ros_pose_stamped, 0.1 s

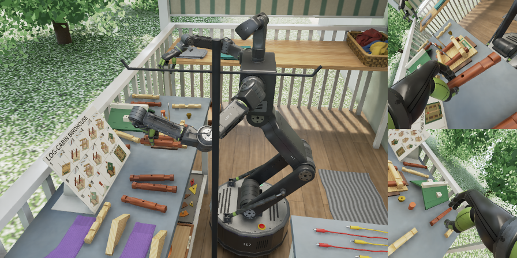R 550 -218 234, 19 15 -97, 81 54 24, 36, tips 15 21 125, 24 72 125, 7 73 125, -10 41 66, -21 39 60. L 477 366 121, 0 0 -100, 2 100 0, 18, tips 16 -33 123, 23 -66 125, 7 -65 125, -10 -42 56, -22 -42 51. Base. Camera 59 1535 942, 16 -83 -53, -98 -17 -3
right_pose: {position: {x: 0.5499, y: -0.2178, z: 0.2342}, orientation: {x: 0.468, y: 0.875, z: 0.111, w: 0.051}}
right_gripper: {position: 0.0360}
right_thumb: {thumb_x: 0.0155, thumb_y: 0.0215, thumb_z: 0.1246}
right_index: {index_x: 0.0236, index_y: 0.0723, index_z: 0.1253}
right_middle: {middle_x: 0.0065, middle_y: 0.0726, middle_z: 0.1249}
right_ring: {ring_x: -0.0098, ring_y: 0.0407, ring_z: 0.0656}
right_little: {little_x: -0.0214, little_y: 0.0387, little_z: 0.0599}
left_pose: {position: {x: 0.4768, y: 0.3657, z: 0.1212}, orientation: {x: 0.011, y: 1.000, z: 0.001, w: 0.002}}
left_gripper: {position: 0.0178}
left_thumb: {thumb_x: 0.0160, thumb_y: -0.0325, thumb_z: 0.1234}
left_index: {index_x: 0.0229, index_y: -0.0655, index_z: 0.1250}
left_middle: {middle_x: 0.0066, middle_y: -0.0650, middle_z: 0.1248}
left_ring: {ring_x: -0.0096, ring_y: -0.0416, ring_z: 0.0565}
left_little: {little_x: -0.0219, little_y: -0.0416, little_z: 0.0513}
base: {forward: 0.0000, left: 0.0000, turn_left: 0.000}

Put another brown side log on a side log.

right_gripper: {position: 0.0363}
right_index: {index_x: 0.0236, index_y: 0.0718, index_z: 0.1253}
right_middle: {middle_x: 0.0065, middle_y: 0.0730, middle_z: 0.1248}
right_ring: {ring_x: -0.0098, ring_y: 0.0407, ring_z: 0.0649}
right_little: {little_x: -0.0212, little_y: 0.0387, little_z: 0.0599}
left_pose: {position: {x: 0.4851, y: 0.3238, z: 0.1520}, orientation: {x: 0.008, y: 1.000, z: -0.003, w: -0.001}}
left_gripper: {position: 0.0025}
left_thumb: {thumb_x: 0.0180, thumb_y: -0.0615, thumb_z: 0.1104}
left_index: {index_x: 0.0218, index_y: -0.0485, index_z: 0.1200}
left_middle: {middle_x: 0.0056, middle_y: -0.0490, middle_z: 0.1176}
left_ring: {ring_x: -0.0107, ring_y: -0.0422, ring_z: 0.0558}
left_little: {little_x: -0.0215, little_y: -0.0417, little_z: 0.0512}
base: {forward: 0.0000, left: 0.0001, turn_left: 0.000}
